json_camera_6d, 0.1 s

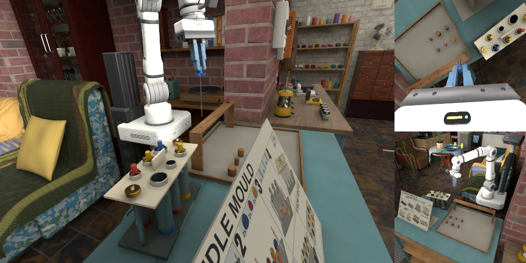R 8 -195 584, 14 95 29, -78 29 -56, 12. Base. Camera 416, -5 -92 -39
{"arm": {"position": [0.008, -0.195, 0.584], "rotation": [0.615, 0.147, -0.775, -0.776, 0.287, -0.562], "gripper": 0.012}, "base": [0.000, 0.000, 0.000]}

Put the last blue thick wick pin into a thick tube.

{"arm": {"position": [-0.012, -0.172, 0.535], "rotation": [0.624, 0.137, -0.769, -0.769, 0.283, -0.574], "gripper": 0.000}, "base": [0.000, 0.000, 0.000]}
